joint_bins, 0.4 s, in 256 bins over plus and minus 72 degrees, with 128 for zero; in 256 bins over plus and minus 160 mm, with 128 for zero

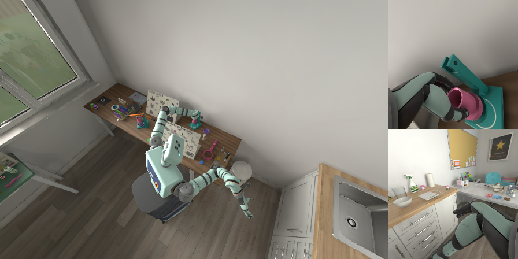R joints 88 13 50 123 -45 -113 84, 394 -543 383, 55 -52 -66, -69 -72 -2, 81, tips 13 -10 103, 18 89 104, 3 90 105. L joints 111 74 -106 89 -137 91 -103, 623 402 140, 0 0 -100, -49 -87 0, 40, tips 15 -11 105, 18 -64 105, 3 -64 106. Torso joints 146. Base. Camera 24 -433 1370, 34 47 -82, 83 -56 2

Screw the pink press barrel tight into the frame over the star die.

128 128 128 128 128 128 128 255 128 128 128 128 128 128 128 128 128 128 101 121 84 139 174 150 121 127 125 128 128 129 128 128 129 128 128 128 128 128
